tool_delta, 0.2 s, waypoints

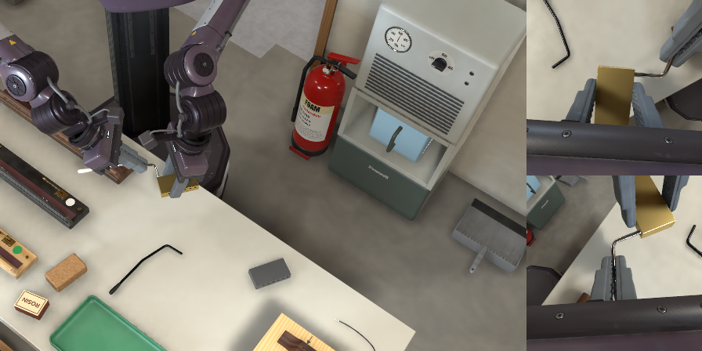R -126 1112 781, 68 73 2, 3 1 -100, 3. L -58 1103 738, -24 97 -8, -33 -1 94, 40. Camera 1208, 9 82 57, 99 -11 0

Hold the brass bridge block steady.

R501502500499500501497 L500501499500500499490
